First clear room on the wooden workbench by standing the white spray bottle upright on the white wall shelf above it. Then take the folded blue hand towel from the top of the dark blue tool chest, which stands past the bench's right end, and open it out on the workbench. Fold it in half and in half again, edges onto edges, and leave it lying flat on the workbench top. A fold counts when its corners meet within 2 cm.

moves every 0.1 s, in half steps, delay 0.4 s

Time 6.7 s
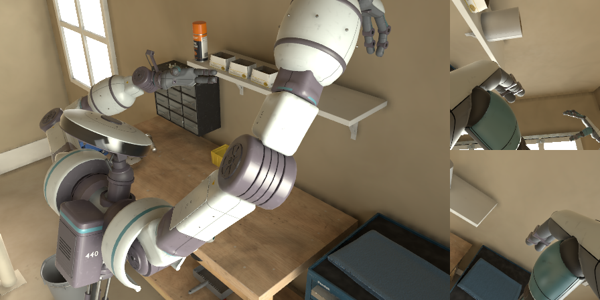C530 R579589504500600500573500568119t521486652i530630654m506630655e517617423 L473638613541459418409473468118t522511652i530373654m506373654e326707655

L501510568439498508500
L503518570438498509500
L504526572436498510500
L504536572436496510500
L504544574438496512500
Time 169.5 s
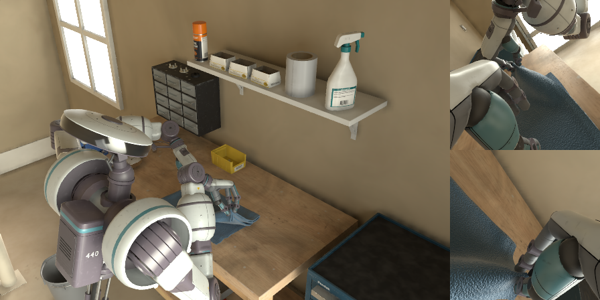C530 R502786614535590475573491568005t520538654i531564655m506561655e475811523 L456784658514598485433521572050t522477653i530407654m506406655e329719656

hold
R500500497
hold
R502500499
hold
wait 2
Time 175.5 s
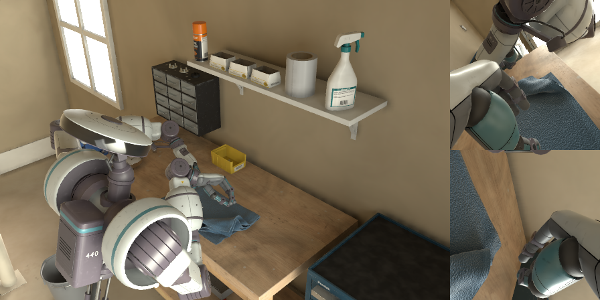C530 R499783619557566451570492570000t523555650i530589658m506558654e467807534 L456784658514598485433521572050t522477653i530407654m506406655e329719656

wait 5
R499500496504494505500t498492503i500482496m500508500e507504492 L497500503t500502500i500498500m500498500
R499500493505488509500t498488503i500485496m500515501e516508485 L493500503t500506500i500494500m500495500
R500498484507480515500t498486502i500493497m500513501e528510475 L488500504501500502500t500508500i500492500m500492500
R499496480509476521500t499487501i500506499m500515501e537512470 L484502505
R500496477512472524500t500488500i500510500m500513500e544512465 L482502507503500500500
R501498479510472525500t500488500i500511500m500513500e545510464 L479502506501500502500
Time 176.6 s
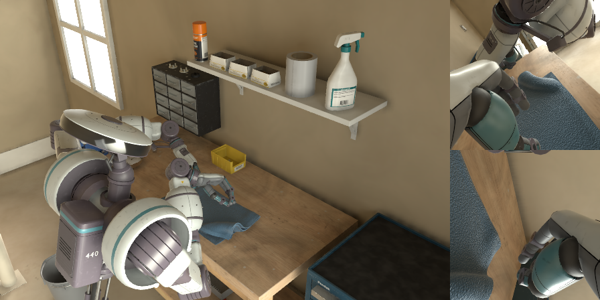C530 R498783619557568454569492572000t523552652i530578656m506562653e468807532 L455784658514598485433521572052t522478653i530406654m506405655e329719655

R499496480510472525500t500488500i500511500m500512500e548508464 L481500508503500503500
R499496480510472525500t500489500i500511500m500511500e548506464 L481502508
R501500479512472524500t500489500i500511500m500511500e549508458 L482504507503502503500
R502498480512472524500t500489500i500511500m500511500e550504457 L481502508
R502498480510472525500t500488500i500511500m500511500e546504455 L481500508503500503500
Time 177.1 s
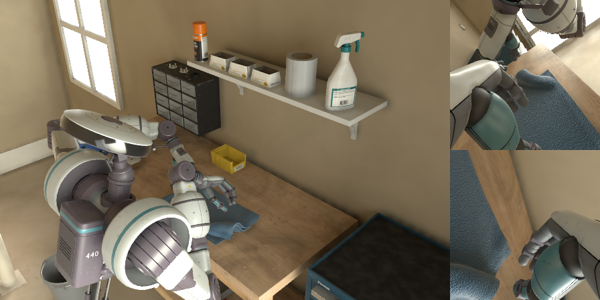C530 R498782615552581472552496585033t521532653i530585654m506585654e479810523 L451784660513598486433519572066t521485653i530399654m506398655e326717654

R502498480510472525500t500488500i500511500m500511500e532506456 L481502508
R501498479510472525500e529508453 L482502507
R501498479512472524500e538504449 L481502508501500502500
R501500482512472521500e552500443 L481502508504500502500
R500504484512472521500e554498433 L482504507
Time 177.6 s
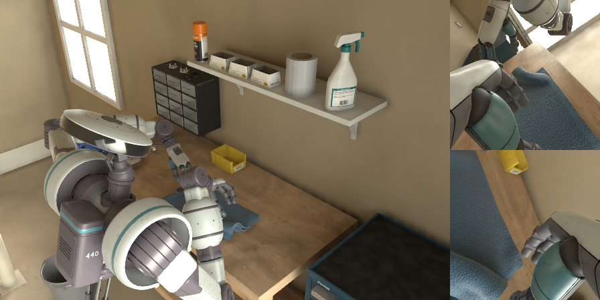C530 R497782611540591490532496595064t521516653i530601655m506601655e489811515 L447785662511599488433517573066t521485653i530399654m506398655e324717653

R496510485516472520500e552498424 L481506505503500503500
R490512488519472518500e548500413 L479506506503500503500
R486520489521472516500e525508410 L479510506504500505500
R485516491523472515500 L479506506
R485520491523472515500 L479508506503500503500
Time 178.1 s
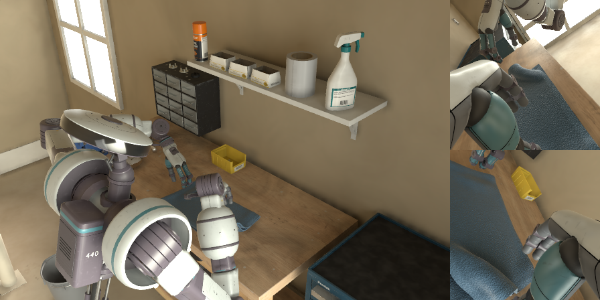C530 R496782607521597509507489599080t521508653i530608655m506608655e502812497 L442786664510599490433514573066t521485653i530399654m506398655e320715651

R485520491523472515500 L479510506503500503500
R485520491523472515500 L482508507504500505500
R487520490523472515500 L481508505
R485522491523470515500 L481508505503500503500
R487522493521470514500 L479508506504500502500
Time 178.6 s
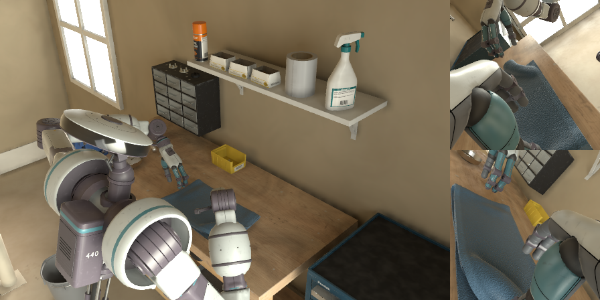C530 R491786605504595530485471594080t521508653i530608655m506608655e504814477 L436788666507599492432510573066t521485653i530399654m506398655e318714650

R487522493521472514500 L481508508504500502500
R487520493523472515500 L481510508503500503500
R485526494521474514500e495498465 L479514506503500503500
R486532499518476513500e490502478 L478520505503500503500
R487538503512484508500 L480528504
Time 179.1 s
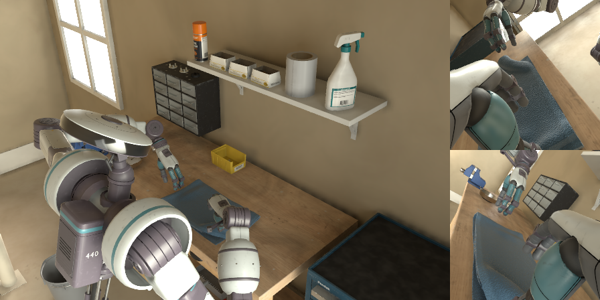C530 R486790604483587546467451581080t521508653i530608655m506608655e505813461 L431790667505600495432507573066t521485653i530399654m506398655e315713648

R491538505507492505500 L484532503501500502500
R493524503 L491522502
hold
R500500500
hold
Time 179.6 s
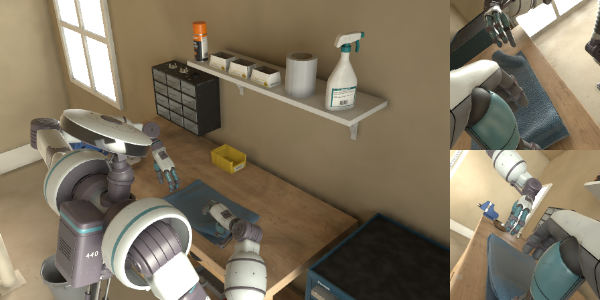C530 R482797603466577554459436565080t521508653i530608655m506608655e503814455 L426795669503600497432504573066t521485653i530399654m506398655e313713647

hold
R498510501 L500528500
R497522503 L500554500
R497526503 L500564500
R500520503 L501546502
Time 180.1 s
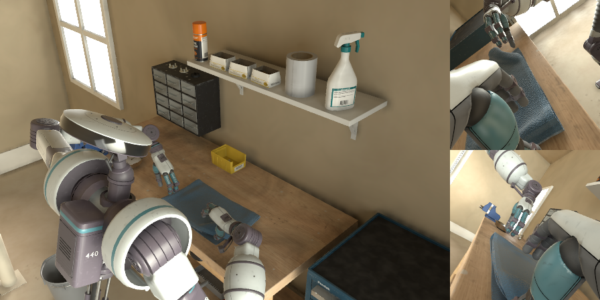C530 R481799603465576554459436564080t521508653i530608655m506608655e502814455 L425797669502600498432503573066t521485653i530399654m506398655e313713647

R500512500 L500532500
R499510498 L499522498
L499512498
Rt501499500
hold
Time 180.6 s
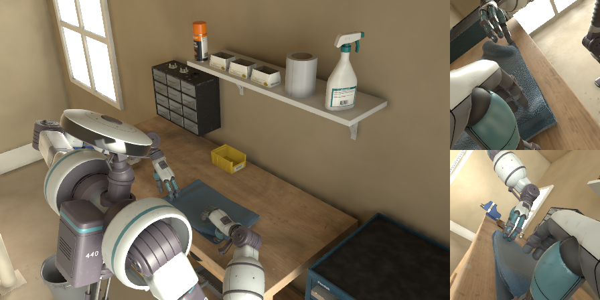C530 R481804604465576554459436565080t521508653i530608655m506608655e501815454 L426808669502600497432504573066t521485653i530399654m506398655e316716648

Li500499501
Rt502497500
L502502499t500494500i500504500m500504500
L505502496t500494500i500505500m500505500
L506502495i500505500m500505500
Rt501496500 L506502495t500496500i500505500m500505500
L505502496i500505500m500505500
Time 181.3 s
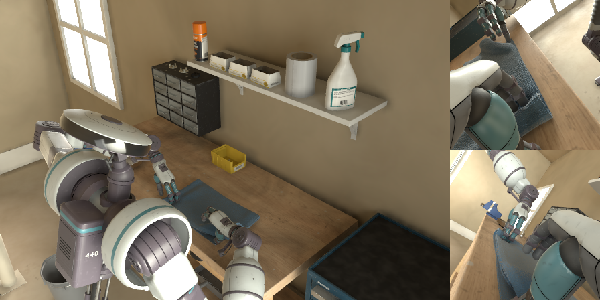C530 R481804604466577554459436565079t521509653i530608655m506608655e501815454 L425810669503600497432504573066t521485653i529399655m506398655e316717648

L503502495t500497500i500506500m500505500
L505502496t500497500i500506500m500505500
Rt502496500 L505502496t500496500i500506500m500505500
Rt502495500 L505502496i500506500m500505500
L503502495t500496500i500506500m500505500
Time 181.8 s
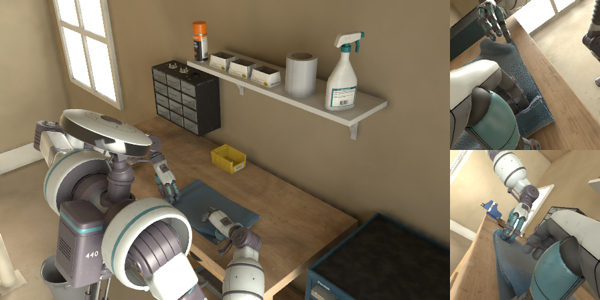C530 R481804604466577554459436565079t521509653i530608655m506608655e501815454 L427810668503600497432504573053t522478653i529406655m506405654e316717649

R500504500 L505502496t500496500i500506500m500505500
L505502496t500496500i500507500m500505500
Rt501495500 L503502497t499496500i500507499m500505500
L503502497t499496500i500507499m500505500
Rt501494500 L503502497t500496500i500507499m500505500
